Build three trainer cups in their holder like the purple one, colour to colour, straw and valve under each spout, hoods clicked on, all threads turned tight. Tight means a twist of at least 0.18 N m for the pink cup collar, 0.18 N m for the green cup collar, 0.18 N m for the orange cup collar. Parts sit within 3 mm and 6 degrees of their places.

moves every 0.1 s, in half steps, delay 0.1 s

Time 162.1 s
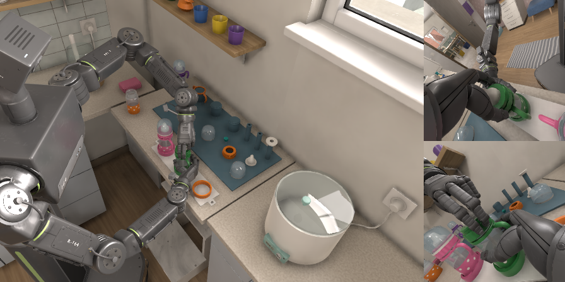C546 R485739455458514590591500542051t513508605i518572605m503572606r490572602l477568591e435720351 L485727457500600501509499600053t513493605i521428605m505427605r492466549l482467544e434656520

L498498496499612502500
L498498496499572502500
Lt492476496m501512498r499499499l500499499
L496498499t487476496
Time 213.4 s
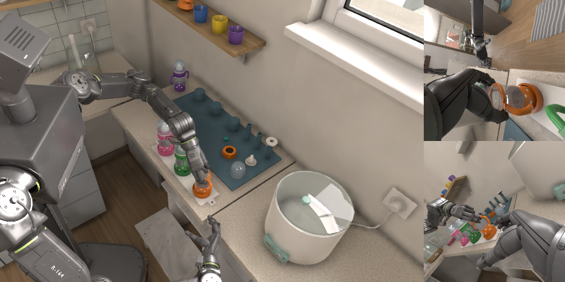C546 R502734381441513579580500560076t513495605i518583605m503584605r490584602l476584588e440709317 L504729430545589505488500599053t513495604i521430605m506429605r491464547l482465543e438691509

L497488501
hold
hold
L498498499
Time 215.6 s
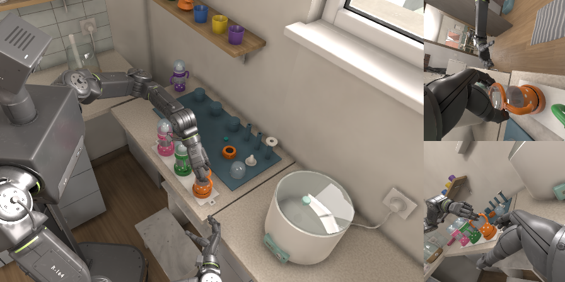C546 R502734381441513580580500560076t513495605i518583605m503584605r490584602l476584588e440709316 L504728430541591504488501599053t514495604i521430606m506429605r491464547l482465543e438690509

L497520501
L498516499
hold
hold
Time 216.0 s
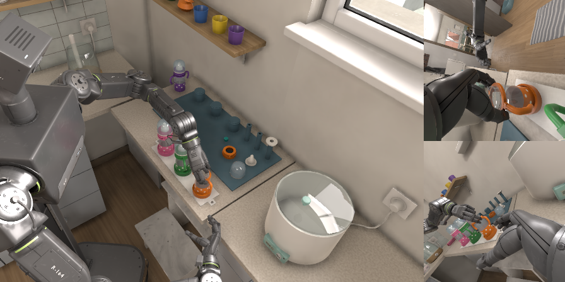C546 R502734381441513580580500560076t513495605i518583605m503584605r490584602l476584588e440709316 L504731430541591504488501599053t513495604i521430606m506429605r491464547l482465543e438691509

L497500501502500501500
hold
hold
L498500499t500483499i498508499m500509499
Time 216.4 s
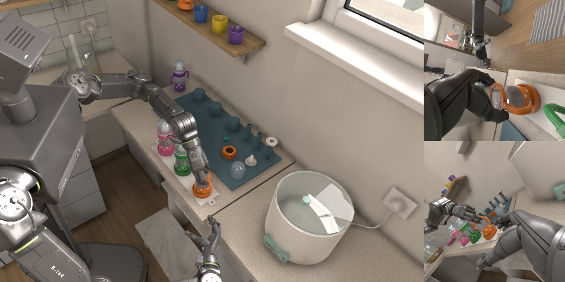C546 R502734381441513580580500560076t513495605i518583605m503584605r490584602l476584588e440709316 L504731430541591504488501599053t513494604i520430606m506429605r491464547l482465543e438691509

Lt500494500i499503500m500503500
Lt500501500i500499500m500499500
Li501499500m500499500
Lt501501500i501498500m500498500
Lt500502500i500498500m500498500
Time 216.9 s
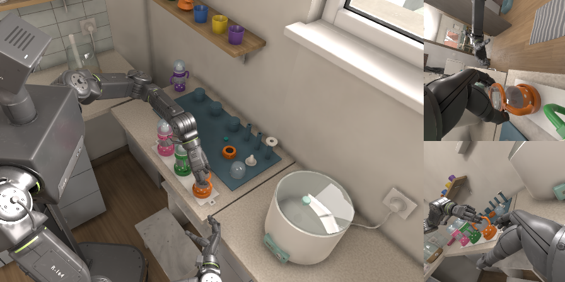C546 R502734381441513580580500560076t513495605i518583605m503584605r490584602l476584588e440709316 L504731430541591505488501599056t513497604i520428606m506427605r491464547l482465543e438691509

Lt500505500i500493500m500494500r500501501l500500501
Lt500507500i499491500m500491500r500501504l501502502
Lt500505500m500493500r500501503l500502504
Lr500501506l500501503
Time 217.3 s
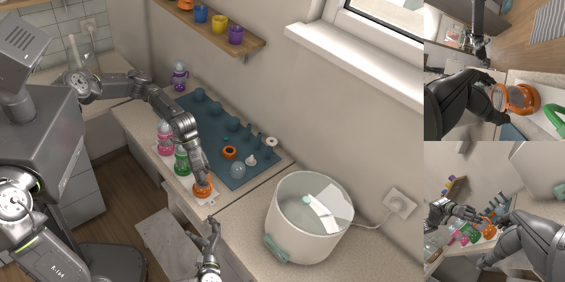C546 R502734381441513580580500560076t513495605i518583605m503584605r490584602l476584588e440709316 L504731430541591504488501599067t513501604i520422606m506422605r491465548l482466544e438691509

Ll500500502
Lr500501504l501500501
Lr500500502l501500501
Ll500500501
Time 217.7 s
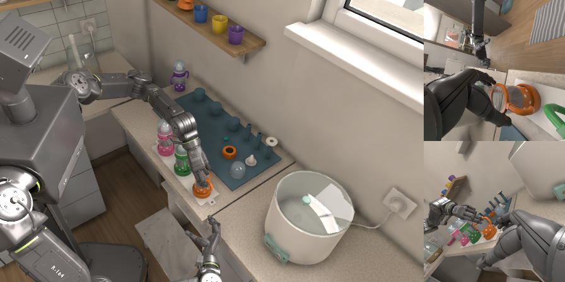C546 R502734381441513580580500560076t513495605i518583605m503584605r490584602l476584588e440709316 L504731430541591504488501599073t513504604i520419606m506418605r492466555l482467547e438691509

Ll500500501
Ll500500501
L497496501l500500501
L497476501l500500501
L498454499499498502500l500500501
L498436499496492509500l500500501
L499432497495484518500
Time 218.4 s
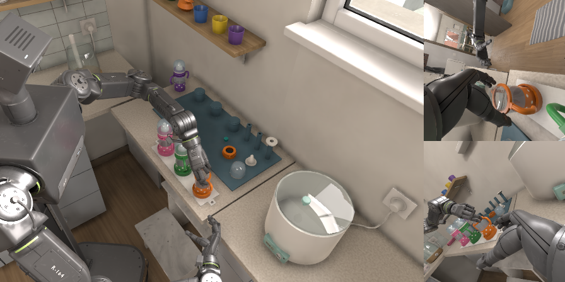C546 R502734381441513580580500560076t513495605i518583605m503584605r490584602l476584588e440709316 L504728430541591504487501599073t513504604i520419606m506418605r492466555l482467549e438690509

L503434499493478529500
L503436499492474533500l501500501
L503438499490472537500
L503440499490470537500
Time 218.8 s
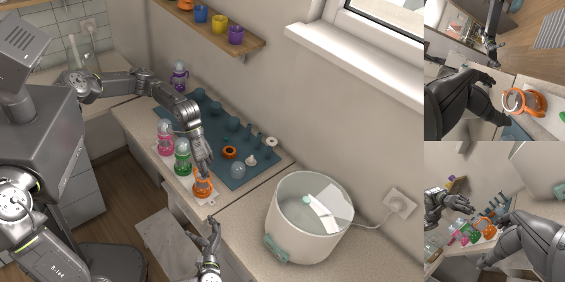C546 R502734381441513580580500560076t513495605i518583605m503584605r490584602l476584588e440709316 L504717430527596505476502597073t513504604i520419606m506418605r492466555l482467550e442687508

L503440499490470537500e532468488
L503444499492472533500e529462493
L500458500495480523500e521464497
hold
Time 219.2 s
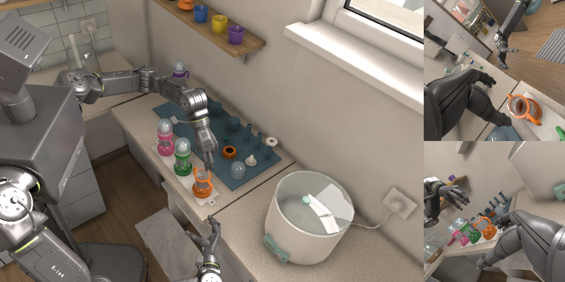C546 R502734381441513580580500560076t513495605i518583605m503584605r490584602l476584588e440709316 L504707430505600501459501591073t513504604i520419606m506418605r492466555l482467550e447682506

hold
hold
hold
B502497503
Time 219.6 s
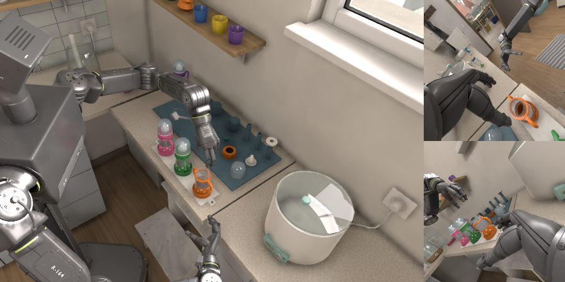C546 R502734381441513579580500560076t513495605i518583605m503584605r490584602l476584588e440709316 L504705430500600500455500589073t513504604i520419606m506418605r492466555l482467550e448679506

B509488510
B518475521
B526463530
B532456536
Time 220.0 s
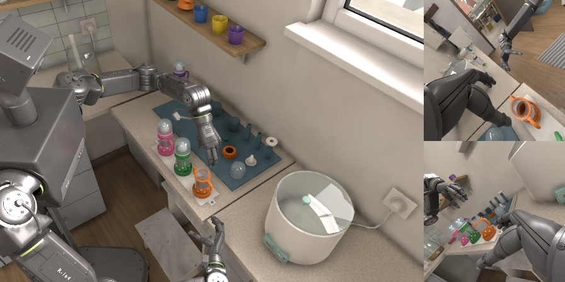C546 R506734380438514577578500563076t513495605i518583605m503584605r490584602l476584588e446709313 L507705430500600500452500587073t513504604i520419606m506418605r492466555l482467550e449679503

B534453538
B533456537
B527463532
B519474522
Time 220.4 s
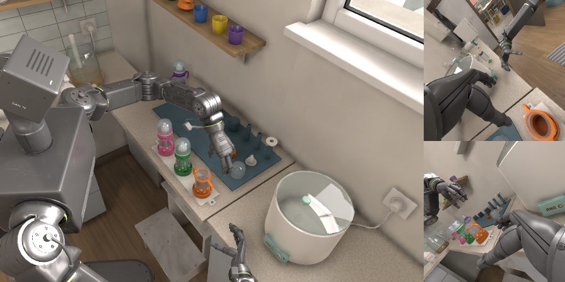C546 R522734373430513570571500571076t513495605i518583605m503584605r490584602l476584588e467709302 L517705422500600501443499582073t513504604i520419606m506418605r492466555l482467550e450679491

B509487511
hold
hold
hold
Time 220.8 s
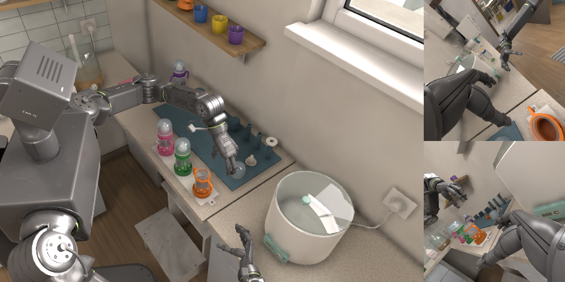C546 R525734373428514568569500573076t513495605i518583605m503584605r490584602l476584588e475709298 L518705422500600500440500580073t513504604i520419606m506418605r492466555l482467550e450679487

hold
hold
hold
hold
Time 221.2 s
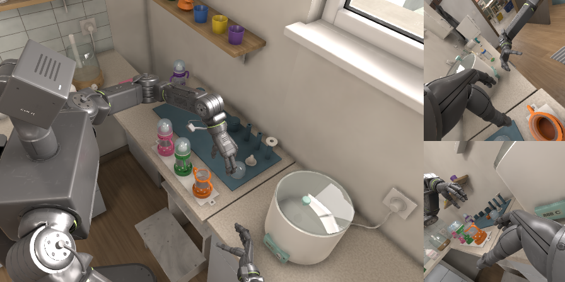C546 R525734373428513568569500573076t513495605i518583605m503584605r490584602l476584588e475709299 L519705422500600500440500580073t513504604i520419606m506418605r492466555l482467550e451679487

hold
hold
hold
hold
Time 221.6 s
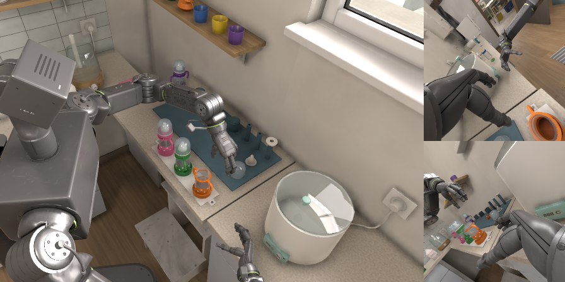C546 R525734373428513568569500573076t513495605i518583605m503584605r490584602l476584588e475709298 L519705422500600500440500580073t513504604i520419606m506418605r492466555l482467550e451679487

L516504515500488500500t500495500i500503500m499504500
L534508532500476500500i500504500m499505500
L551514550500464500500t500495500m500505500
L560518559500458500500t499495500i500504500m500505500
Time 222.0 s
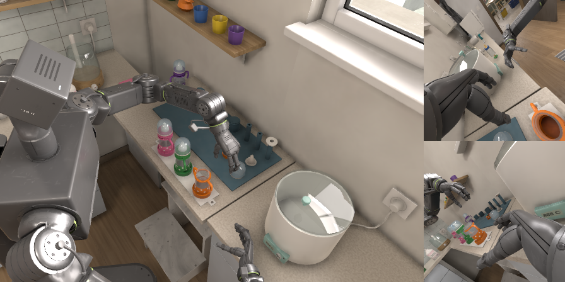C546 R525734373428513568569500573076t513495605i518583605m503584605r490584602l476584588e475709298 L522706425500600500434500575065t513499604i520422606m505422605r492466555l482467550e450679487

L563518561501454498500t499499500i500499500m500501500
L566518560501454498500t500493500i500502500m500503500l500500499
L566518560501454498500t500499500m500501500l500501500
L566518563501454498500t500496500i500501500m500502500l500500499
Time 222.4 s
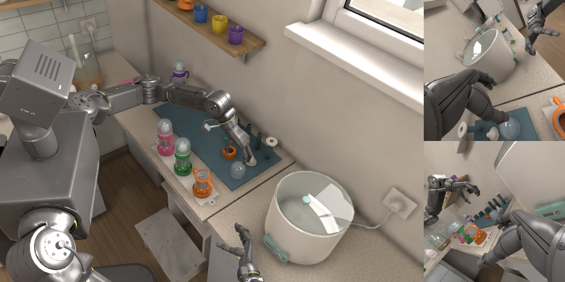C546 R525734373428513568569500573076t513495605i518583605m503584605r490584602l476584588e475709298 L533709436499600500417500555058t513495605i520423606m505425605r492466555l482467550e451680486

L566518563501454498500t500502500i500502500l500500501
L566518563501454498500
L566518563501452498500
L565518562501452498500t500501500
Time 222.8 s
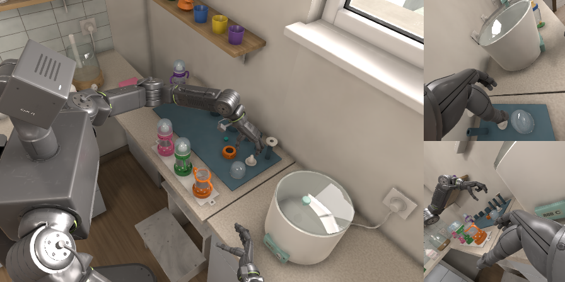C546 R525734373428513568569500573076t513495605i518583605m503584605r490584602l476584588e475709298 L545712447499600499405499531057t513495605i520426606m505426605r492466555l482467550e455681484

L565518562502452497500
L565518562504454498500
L567518561504454498500
L567518561501454498500
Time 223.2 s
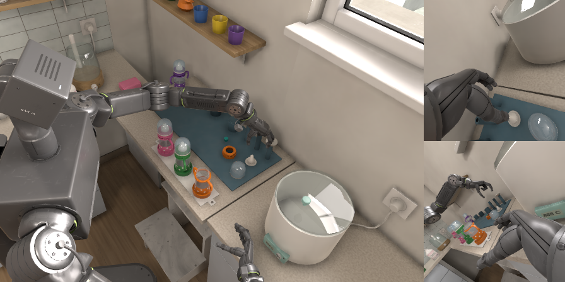C546 R525734373428513568569500573076t513495605i518583605m503584605r490584602l476584588e475709298 L556716458499600500400499504057t513496605i520426606m505426605r492466555l482467551e460681479

L567520561501454498500
L564520559501454498500
L556528554504456498500
L543534543504460498500
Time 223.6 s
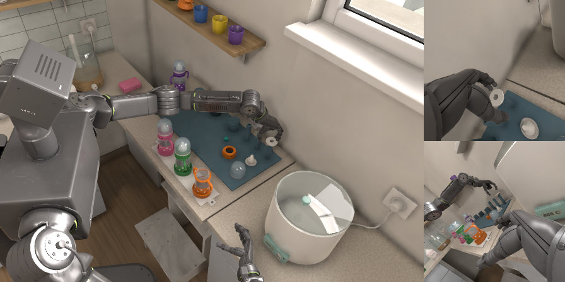C546 R525734373428513568569500573076t513495605i518583605m503584605r490584602l476584588e475709298 L568720469499600499403499477057t513496605i520426606m505426605r492466555l482467551e469679470

L526528527504474498500
hold
hold
L497498498
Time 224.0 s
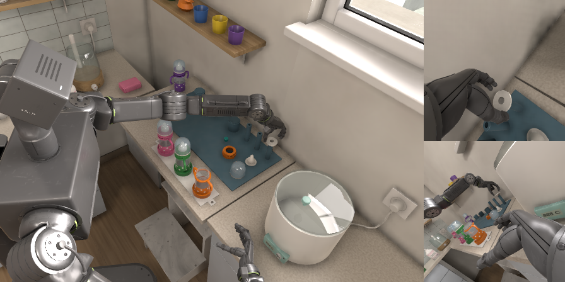C546 R525734373428513568569500573076t513495605i518583605m503584605r490584602l476584588e475709298 L573724473500600500407500463057t513496605i520426606m505426605r492466555l482467551e475678462

hold
hold
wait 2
L495496497
hold
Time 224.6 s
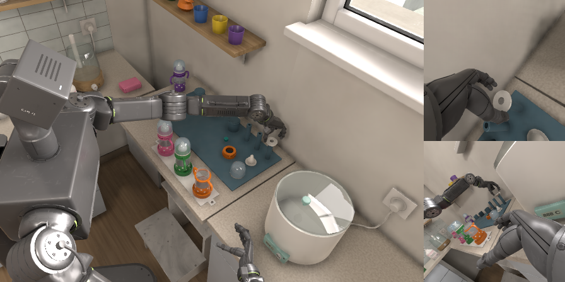C546 R525734373428513568569500573076t513495605i518583605m503584605r490584602l476584588e475709298 L573724473500600500407500463057t513496605i520426606m505426605r492466555l482467551e475678462

hold
hold
L494514501
L494528501
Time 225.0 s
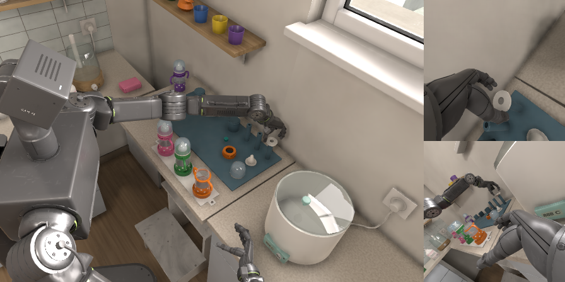C546 R525734373428513568569500573076t513495605i518583605m503584605r490584602l476584588e475709298 L573724473500600500407500463057t513496605i520426606m505426605r492466555l482467551e475678462

L494528501
hold
L497502501500498500500
hold
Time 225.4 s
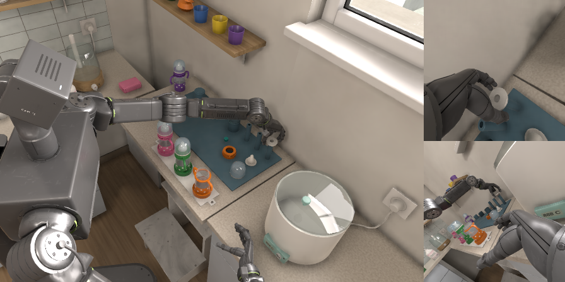C546 R525734373428513568569500573076t513495605i518583605m503584605r490584602l476584588e475709298 L573728473500600500407500463057t513496605i520426606m505426605r492466555l482467551e475679461

hold
hold
L496498499500502500500t500498500i500502500m500503500
Lt500492500i500507500m500508500
Lt500488500i500511500m500512500
